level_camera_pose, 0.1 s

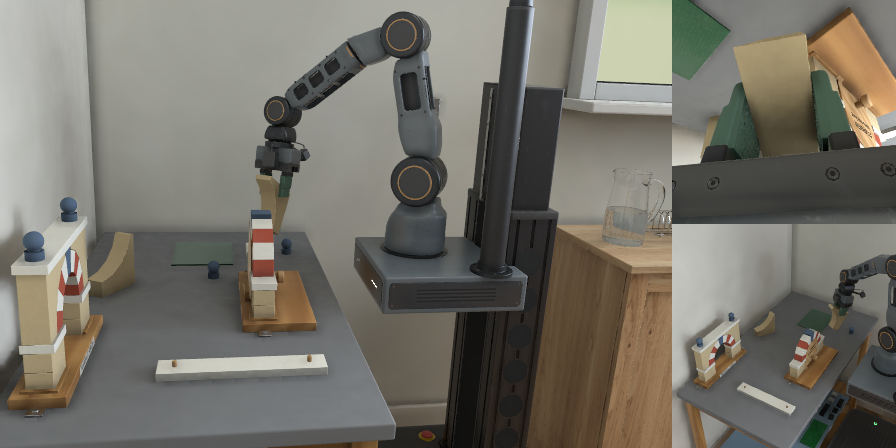R -133 319 1510, -7 99 -15, 92 0 -40, 40. Base. Camera 510, 1 25 97, 100 -5 0
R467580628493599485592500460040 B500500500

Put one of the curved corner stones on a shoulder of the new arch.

R465577618500600502598500478030
